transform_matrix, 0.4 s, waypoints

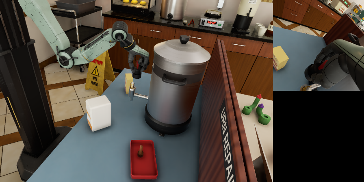R 630 134 251, 1 1 -100, 62 79 1, 28, tips 20 32 148, 31 80 150, 7 79 150, -14 52 68. Camera 902 -739 726, -24 79 -56, 94 34 7
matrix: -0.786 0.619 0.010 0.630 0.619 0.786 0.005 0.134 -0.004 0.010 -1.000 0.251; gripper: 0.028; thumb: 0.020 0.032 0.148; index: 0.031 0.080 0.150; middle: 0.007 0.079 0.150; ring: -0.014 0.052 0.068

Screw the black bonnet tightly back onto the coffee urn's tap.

matrix: -0.783 0.622 0.001 0.625 0.622 0.783 -0.004 0.092 -0.003 -0.003 -1.000 0.246; gripper: 0.013; thumb: 0.022 0.065 0.136; index: 0.028 0.060 0.144; middle: 0.007 0.063 0.143
